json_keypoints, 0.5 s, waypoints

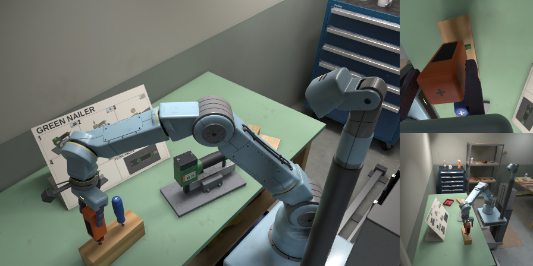R 480 452 207, -1 21 -98, 100 3 0, 60. Base. Camera -189 726 1016, 52 -57 -64, -74 -67 0
{"arm": {"points": [481.5, 426.5, 324.1, 440.6, 450.8, 206.9, 520.2, 453.4, 206.7]}, "base": [0.0, 0.0, 0.000]}

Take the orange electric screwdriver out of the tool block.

{"arm": {"points": [475.3, 426.1, 303.1, 434.3, 450.3, 186.0, 513.9, 452.9, 185.7]}, "base": [0.0, -0.1, 0.000]}
